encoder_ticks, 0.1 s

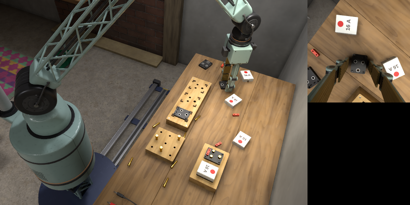R joints 44 42 93 0 44 14, 633 -578 26, 0 0 -100, -84 -54 0, 68. Torso joints 50. Base. Camera -320 -694 886, 58 32 -75, 49 -87 0
2546,2531,3106,2047,2552,2203,68,50,0,0,2048

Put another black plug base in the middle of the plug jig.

2549,2530,3107,2054,2550,2196,39,50,0,0,2048
